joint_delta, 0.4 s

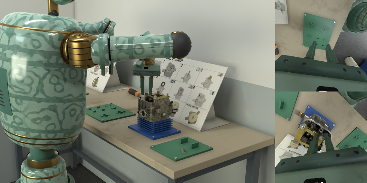R joints 102 35 -97 115 -121 101 2, 422 -120 175, 1 0 -100, -73 69 0, 21. L joints 93 41 -80 123 133 -122 34, 394 149 212, 0 1 -100, -100 0 0, 30. Torso joints 316. Base. Camera -551 -1404 606, 57 78 -26, 81 -58 1

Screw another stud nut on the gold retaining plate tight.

R549491442499550443030500 B500500500
